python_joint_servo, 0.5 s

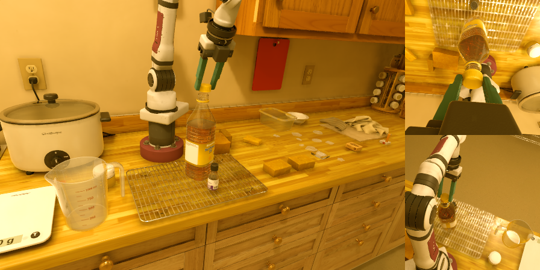R joints 35 6 99 -38 123 -33, 207 -123 319, -30 30 -91, -71 -71 0, 36. Camera 435 -774 466, -30 87 -40, 93 35 6
arm.servo_j([0.609, 0.109, 1.729, -0.669, 2.147, -0.572])
arm.gripper.move(0.036)

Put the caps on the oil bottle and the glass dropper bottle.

arm.servo_j([0.604, 0.096, 1.799, -0.621, 2.066, -0.525])
arm.gripper.move(0.032)
